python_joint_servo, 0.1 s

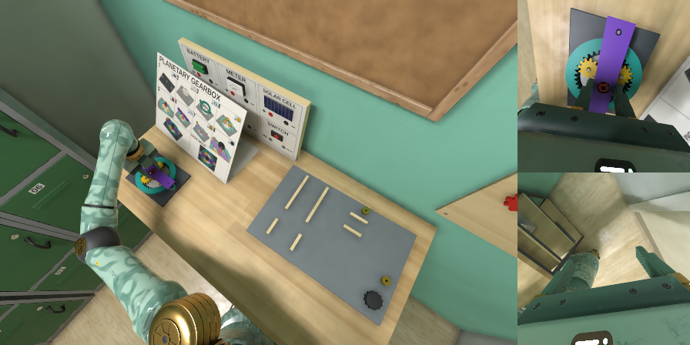R joints 107 66 -71 95 -145 145 153, 505 -404 187, 0 0 -100, 0 -100 0, 110. L joints 127 128 -89 75 120 -133 -69, 85 751 62, 0 -1 -100, 89 46 -1, 35. Torso joints 213. Camera 275 229 776, 18 41 -89, 88 -46 -4
right.servo_j([1.867, 1.146, -1.239, 1.666, -2.524, 2.536, 2.663])
right.gripper.move(0.110)
left.servo_j([2.210, 2.236, -1.546, 1.311, 2.101, -2.324, -1.211])
left.gripper.move(0.035)
torso.move(0.213)

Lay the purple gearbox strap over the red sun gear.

right.servo_j([1.872, 1.146, -1.241, 1.666, -2.525, 2.540, 2.661])
left.servo_j([2.247, 2.244, -1.560, 1.313, 2.080, -2.333, -1.223])
left.gripper.move(0.020)
torso.move(0.212)
